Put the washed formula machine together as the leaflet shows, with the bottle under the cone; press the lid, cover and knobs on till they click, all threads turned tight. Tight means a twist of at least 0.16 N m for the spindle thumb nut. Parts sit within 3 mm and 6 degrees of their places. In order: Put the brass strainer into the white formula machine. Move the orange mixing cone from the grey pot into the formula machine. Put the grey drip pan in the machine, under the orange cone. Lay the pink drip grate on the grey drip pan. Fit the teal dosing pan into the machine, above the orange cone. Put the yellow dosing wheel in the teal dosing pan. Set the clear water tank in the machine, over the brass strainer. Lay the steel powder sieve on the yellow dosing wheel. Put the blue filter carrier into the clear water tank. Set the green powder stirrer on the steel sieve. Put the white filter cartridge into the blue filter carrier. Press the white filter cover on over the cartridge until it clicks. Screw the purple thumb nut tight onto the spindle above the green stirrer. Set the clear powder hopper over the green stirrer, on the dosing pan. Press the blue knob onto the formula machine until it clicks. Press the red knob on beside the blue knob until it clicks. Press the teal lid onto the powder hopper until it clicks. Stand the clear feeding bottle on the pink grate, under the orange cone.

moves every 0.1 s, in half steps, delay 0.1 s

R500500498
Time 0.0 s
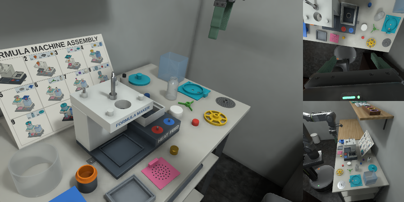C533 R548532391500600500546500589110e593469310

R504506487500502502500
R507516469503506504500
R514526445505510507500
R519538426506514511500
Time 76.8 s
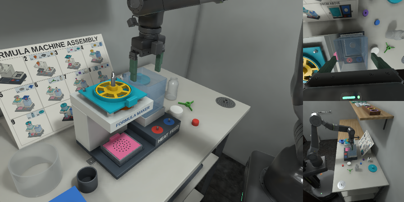C533 R505575410500600500567500575109e571478358

R589486543500500500460
R592500547502500500460
R594510547
R592520545
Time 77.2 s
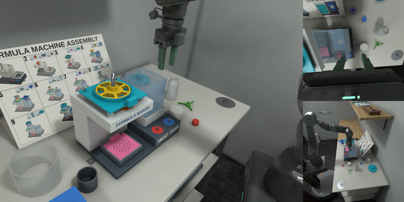C533 R523571419500600500567500575039e582474359

R589528543
R587538542
R585544540500502500500
R583546540
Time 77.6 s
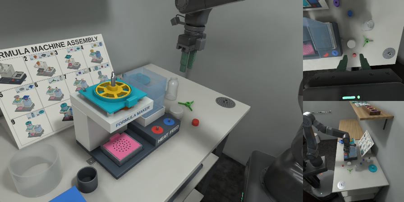C533 R543578429500600500566500575037e587473362

R583544542
R583544542
R583546540
R583546540
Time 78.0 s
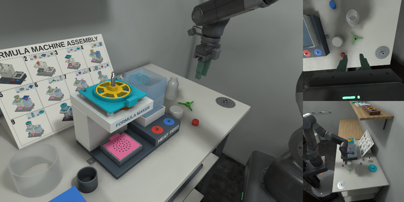C533 R561588438499600500567501574037e590475369

R585546540
R583544540
R583544540
R583544540
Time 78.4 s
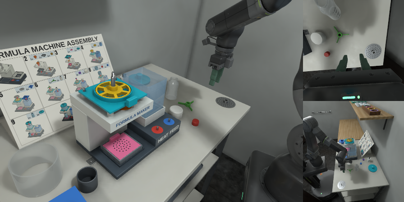C533 R579598447499600500567501574037e592478379

R581546540
R576548537
R565550531
R541546518
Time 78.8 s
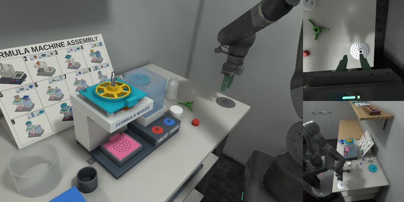C533 R597609456499600500567501574037e597484392

R519540507
R506524501
R500508500
hold
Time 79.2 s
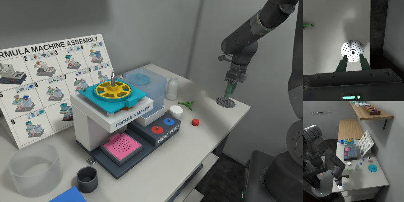C533 R603618459500600500567501574037e599488399

hold
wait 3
R497500496
hold
hold
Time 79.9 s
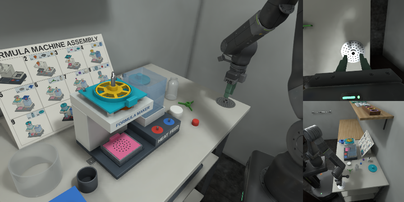C533 R602618459500600500567500574037e598488399

hold
R497516496
R495534497
R497540496
R500532498502500500474
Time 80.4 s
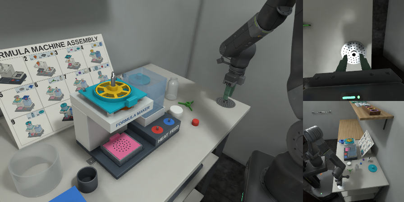C533 R602622459500600500567500574037e597490402

R500518498
R500506498
hold
hold
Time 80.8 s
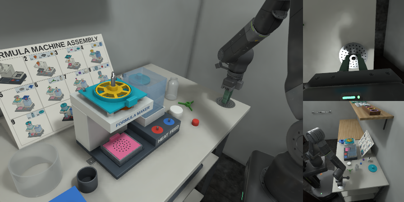C533 R602626459500600501567500574023e597492405

hold
hold
R497478494
R488454488
R466440473
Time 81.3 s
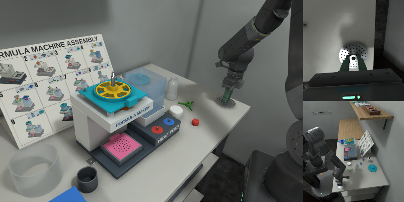C533 R601623458500600501567500574022e597491404

R443438458
R430440450
R427444446
R427446446
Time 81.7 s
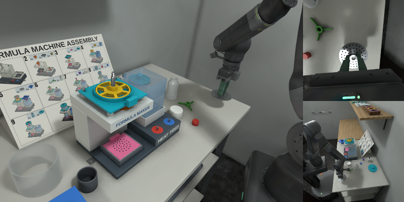C533 R589610450500600501567499574022e594483390

R425446446
R425446446
R427444446
R427444446
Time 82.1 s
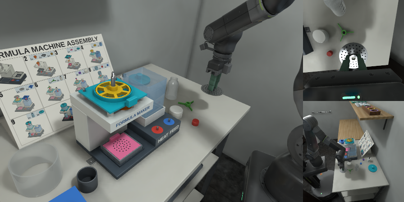C533 R572599438500600501567499574022e591477375

R425446446
R425446446
R425446446
R425446446
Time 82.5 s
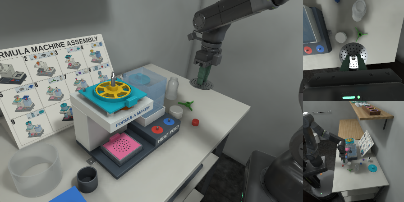C533 R556587427500600501567499574022e591473362

R425444446
R425446446
R425450446498498500500
R423454447
